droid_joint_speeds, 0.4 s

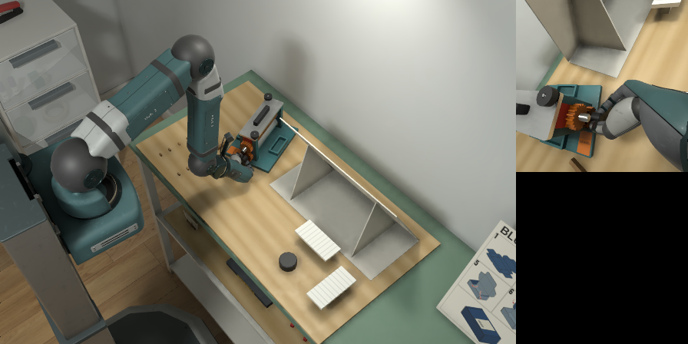R joints -10 68 120 -49 108, 529 114 49, 54 68 -49, 34 -71 -62, 6, tips 16 31 124, 16 61 125, 7 45 63. Torso joints 855. Base. Camera -62 -895 1467, 33 52 -78, 83 -56 -2

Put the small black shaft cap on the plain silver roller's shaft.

[-0.01, 0.00, -0.02, 0.02, 0.01, 1.00, -0.004, -0.018, 0.005, -0.004, 0.015, 0.005, 0.000, 0.000, 0.000, 0.000, 0.000, 0.000, 0.000]
